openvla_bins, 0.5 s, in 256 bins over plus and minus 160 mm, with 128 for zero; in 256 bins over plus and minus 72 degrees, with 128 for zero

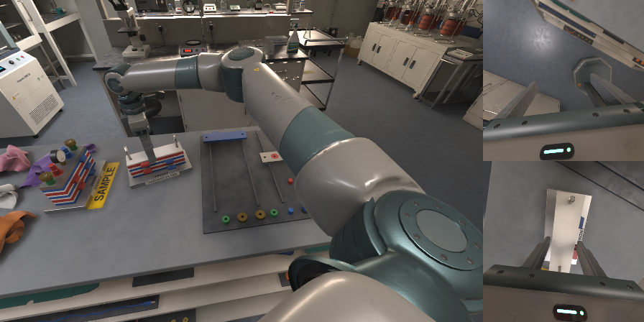R -321 -31 749, 0 73 68, 43 61 -66, 64. L -501 213 56, 1 74 68, 73 -47 50, 128. Base. Head -43 42. Camera 577, 0 -74 -68

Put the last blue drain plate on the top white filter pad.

134 100 108 128 130 130 145 128 128 128 128 128 128 255 128 128 128 128 128
